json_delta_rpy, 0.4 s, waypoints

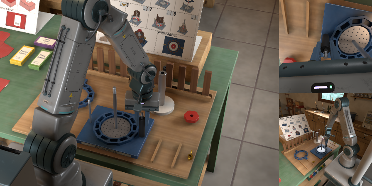R 421 -133 101, 0 -1 -100, -25 97 -1, 20. Base. Camera -614 -482 1186, 71 25 -66, 33 -94 1

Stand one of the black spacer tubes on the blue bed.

{"arm": {"position": {"x": 0.0, "y": 0.1, "z": -0.1}, "grip": 0.33}, "base": {"forward": -0.1, "left": 0.0, "turn_left": 0.0}}
